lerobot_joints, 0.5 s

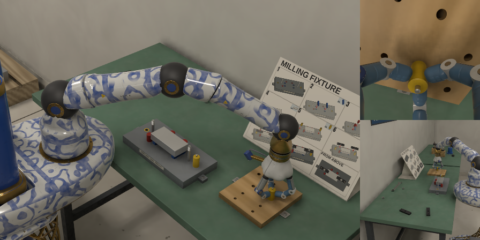R joints 50 66 -6 49 6 65 -45, 449 -495 38, 0 1 -100, 98 -17 0, 16, tips 0 -19 131, 13 7 131, -13 7 132. Torso joints 575. Base. Camera -596 -1168 1196, 56 58 -60, 74 -67 4
{"j1.pos": 49.6, "j2.pos": 65.5, "j3.pos": -5.8, "j4.pos": 49.4, "j5.pos": 6.3, "j6.pos": 65.4, "j7.pos": -44.6, "grip.pos": 11, "thumb_x.pos": 0.0, "thumb_y.pos": -18.5, "thumb_z.pos": 131.4, "index_x.pos": 13.0, "index_y.pos": 7.2, "index_z.pos": 131.2, "middle_x.pos": -12.9, "middle_y.pos": 7.1, "middle_z.pos": 131.6, "t1.pos": 575.1, "forward.pos": 0.0, "left.pos": 0.0, "turn_left.pos": 0.0}

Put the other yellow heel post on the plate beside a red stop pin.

{"j1.pos": 49.6, "j2.pos": 64.0, "j3.pos": -5.9, "j4.pos": 50.0, "j5.pos": 6.2, "j6.pos": 66.5, "j7.pos": -44.6, "grip.pos": 1, "thumb_x.pos": 0.0, "thumb_y.pos": -14.6, "thumb_z.pos": 129.5, "index_x.pos": 4.0, "index_y.pos": 2.2, "index_z.pos": 126.3, "middle_x.pos": -3.9, "middle_y.pos": 2.0, "middle_z.pos": 126.5, "t1.pos": 575.0, "forward.pos": 0.0, "left.pos": 0.0, "turn_left.pos": 0.0}
